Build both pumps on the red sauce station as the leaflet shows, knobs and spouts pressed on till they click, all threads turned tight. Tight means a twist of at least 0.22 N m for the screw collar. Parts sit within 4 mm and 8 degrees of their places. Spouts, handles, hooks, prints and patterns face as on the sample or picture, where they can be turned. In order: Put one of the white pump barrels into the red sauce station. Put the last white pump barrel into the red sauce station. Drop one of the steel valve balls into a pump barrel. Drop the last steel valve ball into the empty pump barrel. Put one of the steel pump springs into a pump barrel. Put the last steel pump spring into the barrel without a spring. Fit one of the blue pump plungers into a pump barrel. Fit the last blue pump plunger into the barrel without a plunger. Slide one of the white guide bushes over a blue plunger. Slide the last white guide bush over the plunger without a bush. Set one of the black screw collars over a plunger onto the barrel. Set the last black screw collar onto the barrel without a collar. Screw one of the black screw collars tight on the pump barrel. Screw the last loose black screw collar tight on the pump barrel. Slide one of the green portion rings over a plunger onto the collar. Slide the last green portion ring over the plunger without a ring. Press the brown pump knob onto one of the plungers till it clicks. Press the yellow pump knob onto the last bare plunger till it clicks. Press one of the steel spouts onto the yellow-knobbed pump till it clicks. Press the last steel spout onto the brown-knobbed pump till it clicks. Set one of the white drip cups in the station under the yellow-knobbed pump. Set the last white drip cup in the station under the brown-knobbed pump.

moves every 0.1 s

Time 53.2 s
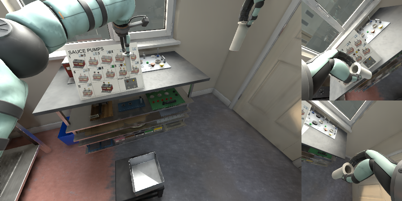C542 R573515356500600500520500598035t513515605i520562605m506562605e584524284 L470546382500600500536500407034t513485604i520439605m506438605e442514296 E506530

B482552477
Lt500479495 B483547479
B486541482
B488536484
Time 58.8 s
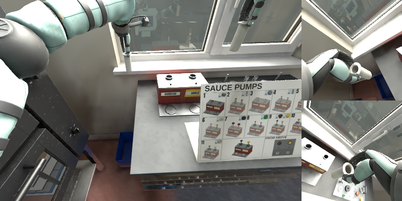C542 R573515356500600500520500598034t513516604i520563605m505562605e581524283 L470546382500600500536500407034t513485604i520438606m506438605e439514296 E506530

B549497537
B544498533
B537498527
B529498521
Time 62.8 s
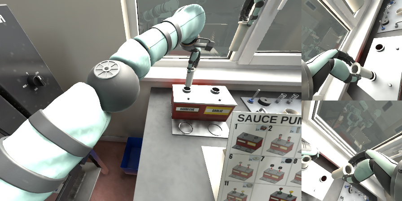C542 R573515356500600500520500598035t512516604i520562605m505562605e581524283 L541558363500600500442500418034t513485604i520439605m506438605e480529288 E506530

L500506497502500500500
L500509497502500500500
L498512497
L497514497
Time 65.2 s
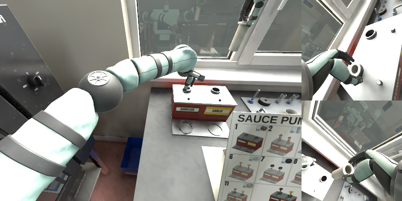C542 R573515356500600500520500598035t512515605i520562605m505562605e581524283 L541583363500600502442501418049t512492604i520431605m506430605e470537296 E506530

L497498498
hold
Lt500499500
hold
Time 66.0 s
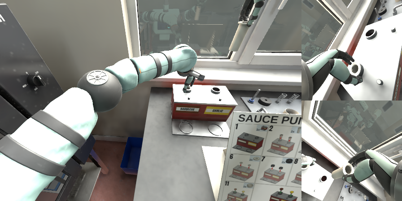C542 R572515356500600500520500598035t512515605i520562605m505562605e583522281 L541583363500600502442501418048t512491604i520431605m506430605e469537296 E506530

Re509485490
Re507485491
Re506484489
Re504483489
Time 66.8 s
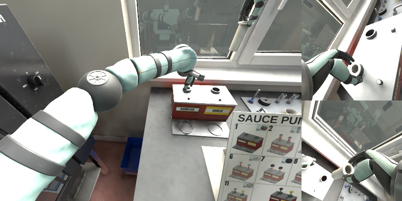C542 R573515356500600500520500598035t512515605i520562605m505562605e588507271 L541583363500600502442501418048t512491604i520431605m506430605e469537296 E506530

hold
hold
hold
R502507503500501500500 L495489499
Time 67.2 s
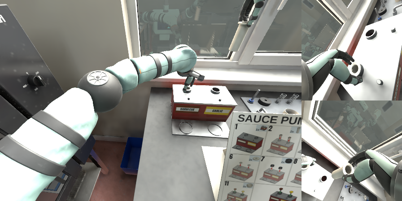C542 R573516356500600500520500598035t512515605i520562605m505562605e588506270 L541583363500600502442501419048t512491604i520431605m506430605e469537296 E506530

R504517506500503500500 L490480499
R503523505500504500500 L479483499
R502526503500504500500 L470490498500499500500t500497500i499503500m500503500
R501527501500507500500 L473495499500495500500t500491500i499509500m500509500e476488504
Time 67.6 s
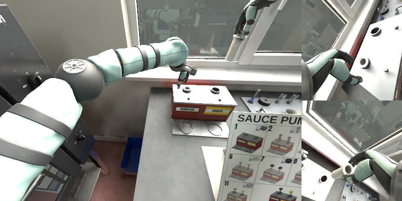C542 R575527358500600500526500597035t512515605i520562605m505562605e592510271 L532577363500600502444502417046t512490604i520432605m506431606e459532299 E506530

R500527500500511500500 L481497499499489500500t500498500i500501500m500501500
R501533500500514501500 L485498498499485500500t501491499i500504500m500504499
R501540500500515501500 L484499499500483500500t500497500i500503500m500504500
R500543500500515500500e501510505 L483500499500482500500t500496500i500505500
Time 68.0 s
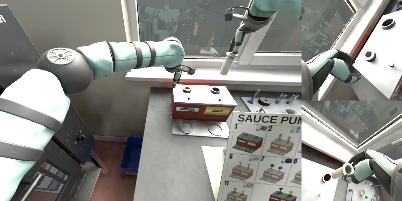C542 R575541359499600500543501590035t512515605i520562605m505562605e595514271 L526577363500600502461501408034t513483604i520437605m506436605e455526299 E506530

R499542499500513500500 L481500500500482500500t500497500i500505500m500505500
R499533499500510501500 L481501499500483500500t500496499m500502499
R499523499500507501500 L481500499500484500500t501488498i499506499m499506498
R499511498500504500500 L476501499500484500500t500501500i500501500m500501500
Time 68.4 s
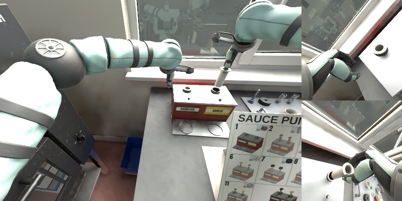C542 R575558359498600500558501582035t512515605i520562605m505562605e596518272 L517578364500600502489502401021t513476603i519443605m505442604e453522297 E506530

R499502498 L472502499499483500500t500495499i500504499m500504499
L470502500499483500500t499504501i501498500m500499501
L469503500500482500500m500499501
L469503500500482500500
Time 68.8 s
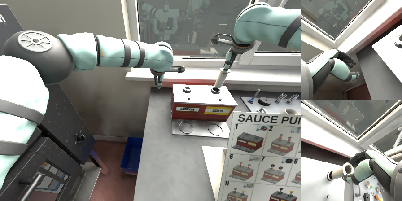C542 R575558359498600500558501581035t512515605i520562605m505562605e596518272 L504580364500600501516501401024t513479604i520442605m505442605e448519297 E506530

L470502500500482500500e496495498
L470502500500482500500
L470503500499482500500t500501500
L469502500499482500500
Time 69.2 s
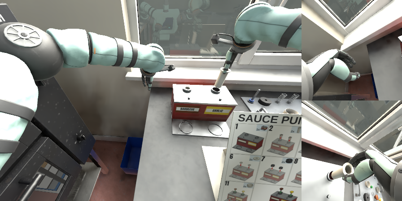C542 R575558359498600500558501581035t512515605i520562605m505562605e596518272 L491582365500600500543500410025t512480604i520442605m505442605e445516296 E506530

L469502500500482500500
L470503500500482500500
L471503500500483501500
L476502500500486501500
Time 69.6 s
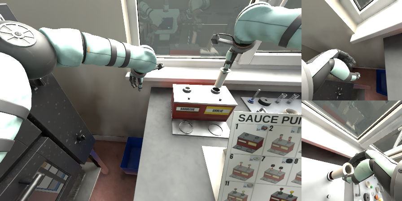C542 R575558359498600500558501581035t512515605i520562605m505562605e596518272 L480583365500600501563500422026t512480604i520442605m505442605e442515296 E506530

Rt503521495i498489498 L483500499500490500500
L490500499500494500500
hold
hold
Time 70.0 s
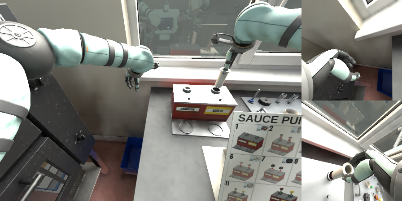C542 R575558359498600500558501581035t514515605i519562605m505562605e596518272 L475584365500600501570500429026t512480604i520442605m505442605e442515296 E506530

hold
hold
hold
R499498499 L500498499
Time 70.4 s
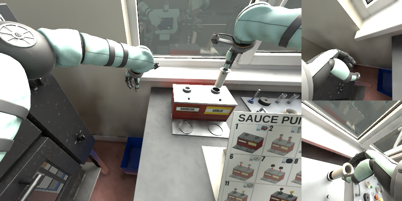C542 R575558359498600500558501581035t514515605i519562605m505562605e596518272 L475584365500600501570500429026t512480604i520442605m505442605e442516296 E506530

R499498500
L500499499
hold
hold
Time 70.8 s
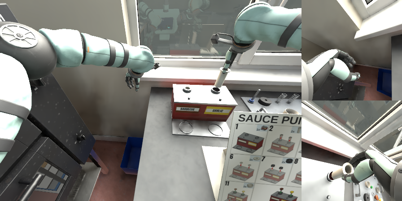C542 R575558359498600500558501581035t514515605i519562605m505562605e596518272 L475584366500600501570500429026t512480604i520442605m505442605e442516296 E506530

R498502498501500499500t500521495m501491497
R497506499
R498509499
R499511499
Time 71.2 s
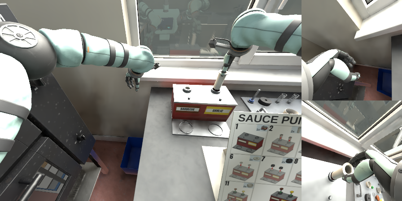C542 R575561360499600501558500581035t513515605i519562605m506562605e596519273 L475584366500600501570500429026t512480604i520442605m505442605e442516296 E506530

R499513499
R499515498
R499520498
R499525499
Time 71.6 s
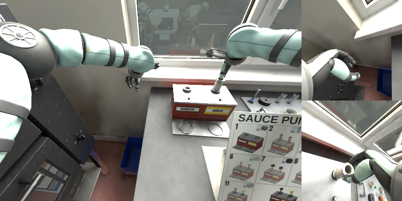C542 R575569360499600501558500581035t512515605i519562605m506562605e598522273 L475584366500600501570500429026t512480604i520442605m505442605e442516296 E506530

R499526499
R500526499
R499522498
R499516498t501516496i499492498m499493498
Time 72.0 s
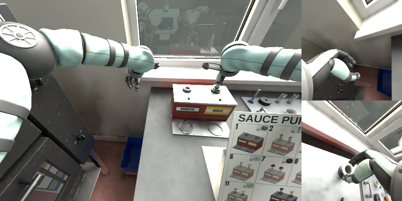C542 R575581360499600501558500581035t512515605i519562605m506562605e598527274 L475584366500600501570500429026t512480604i520442605m505442605e442516296 E506530

R499508498t500505499i500497499m500497499
R499502498t500499500i500501500m500501501
Rt500499500i500501500m500501501
Rt500498500i500502500m500502501
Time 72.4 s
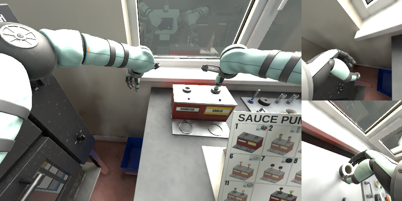C542 R575582360499600501558499581038t512513605i519564605m506562604e599528275 L475584366500600501570500429026t512480604i520442605m505442605e442516297 E506530

Rt500498500i500502500m500503501
Rt500495500i500506500m500508501
Rt500494500m500510501
Rt500497500
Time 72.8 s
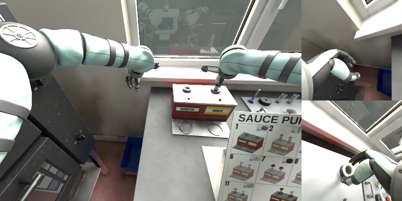C542 R575583360499600501558500581047t512509605i519568605m506569605e599529274 L475584366500600501570500429026t512480604i520442605m505442605e442516296 E506530

Rm499502500
hold
hold
Rm500499500
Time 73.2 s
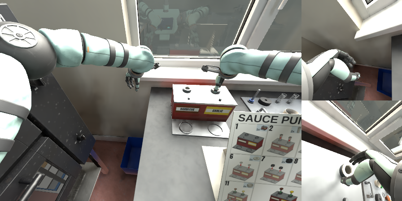C542 R575583360499600501558500581050t512508604i519570605m505571605e599529275 L475584366500600501570500429026t512480604i520442605m505442605e442516296 E506530

hold
hold
R499486499i501500500e495494502
R499473499e494487500
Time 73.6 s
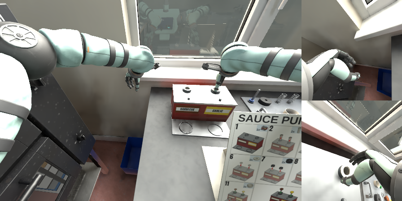C542 R575579360499600501558500581050t512508604i520570605m505570605e598527274 L475584366500600501570500429026t512480604i520442605m505442605e442516296 E506530

R498461499e494486499
R496453499t501503500i500497500m500497500e491486501
R493449501500501500500t501508500i500492500m500492500e486483502
R490449503500502499500t500505500i500495500m500494500
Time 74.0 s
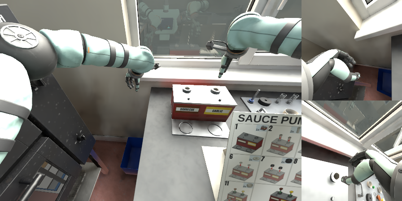C542 R573559361499600501559500581041t513512605i520565605m505566605e595520274 L475584366500600501570500429026t512480604i520442605m505442605e442516296 E506530

R487450505500505499500t500506500m500497500 L499498499
R484455505500509499500t500501500i500498500m500499500
R484463505500509499500t500504500i500495500m500495500
R486474504500506500500t500504500
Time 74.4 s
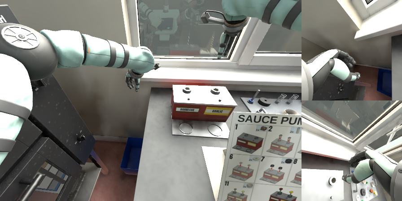C542 R567542364500600500568500574034t513516605i520561605m505562605e583513277 L475584366500600501570500429026t512480604i520442605m505442605e442516296 E506530

R492487502500503500500t500504500m500495500
R498496499t500504499i499498499m500498499
R500498498t501512498i499494499m500495499
Rt500501500i500499500m500499500
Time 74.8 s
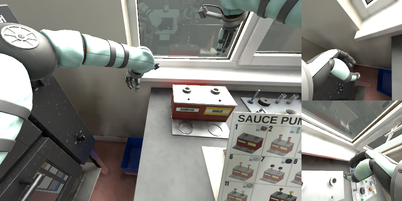C542 R566540364500600500569500572025t513521604i520558605m505558604e578512278 L475584366500600501570500429026t512480604i520442605m505442605e442516296 E506530

Rt500507499i500496500m500496500
Rt499496501i500503501m500502501 B495500498
B486501494
Rt500495501 B476501490
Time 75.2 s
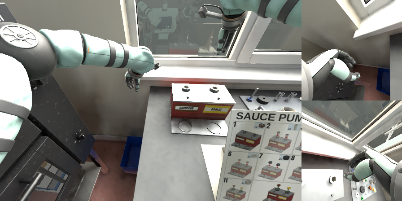C542 R566541364500600500569500572023t513523604i520557605m505557605e578511276 L475585365500600500570500429026t512480604i520442605m505442605e442515294 E506530

B467501487
B458502484
L500497496500500500500 B451502480
B445503478
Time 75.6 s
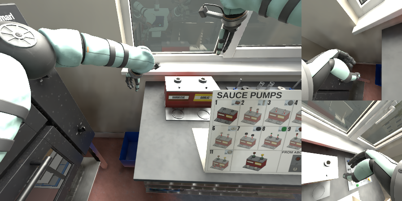C542 R566540363500600500569500573026t513520605i520559606m505558605e579511277 L475584365500600500570500429026t512480604i520442605m505442605e442515295 E506530

B440503476
B436503474
B433504473
B433504473
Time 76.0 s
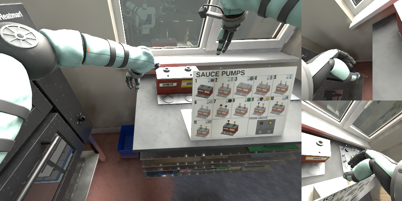C542 R566540364500600500569500573026t513520605i520559606m505558605e578512283 L475584366500600500570500429026t512480604i520442605m505442605e441516299 E506530

B433503473
B435503474
B439503475
B444503477
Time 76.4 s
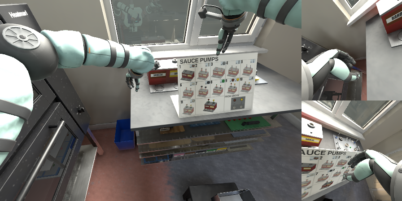C542 R566540364500600500569500573026t513520605i520559606m505558605e578512283 L475584366500600500570500429026t512480604i520442605m505442605e442516300 E506530

B450503480
B458502483
B466501486
B475501490
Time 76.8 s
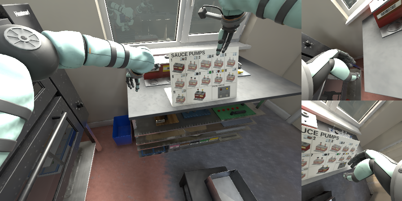C541 R566540365500600500569500573026t513520605i520559606m505558605e578512280 L476584367500600501570500429026t512480604i520442605m505442605e443517298 E506530

B484501494
B493500497
B499495497
B501486494
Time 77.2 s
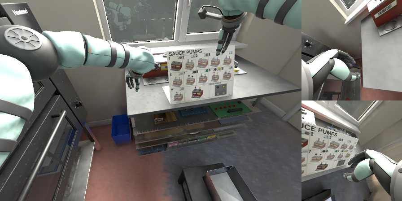C542 R566540365500600500569500573026t513520605i520559606m505558605e578512279 L476585366501600500570500429026t512480604i520442605m505442605e443517297 E506530

B500476490
R507498495 B499467485
B499459481
B499451477
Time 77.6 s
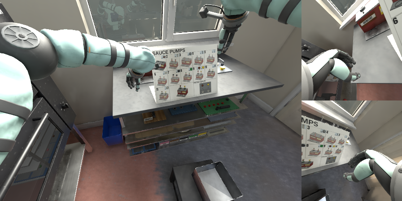C542 R566540364500600500569500572026t513520605i520559606m505558605e576512279 L476584366500600501570500429026t512480604i520442605m505442605e440516296 E506530

B498445474
B497439472
B497436471
B498434469
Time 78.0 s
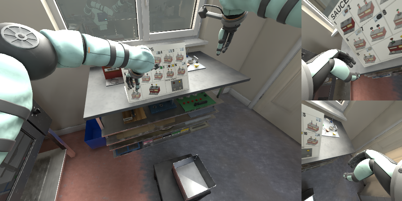C542 R566540364500600500569500572026t513520605i520559606m505558605e574512279 L476584366500600500570500429026t512480604i520442605m505442605e438516296 E506530

B498433468
B497434469
B497436471
B498439472
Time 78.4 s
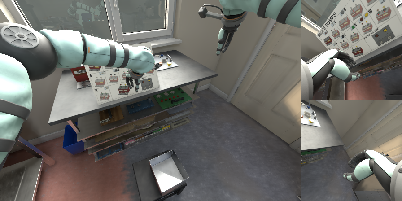C542 R566541364500600500569500573026t513520605i520559606m505558605e574512279 L475584366500600500570500429026t512480604i520442605m505442605e437516296 E506530

B498445474
L497499499 B498451477
B499458481
B499466484
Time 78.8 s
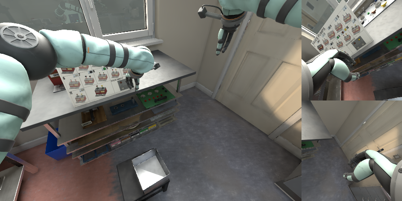C542 R565541364499600500569500573026t513520605i520559606m505558605e575512279 L475584366500600500570500429026t512480604i520442605m505442605e438516296 E506530

B499476488
B500485493
hold
hold
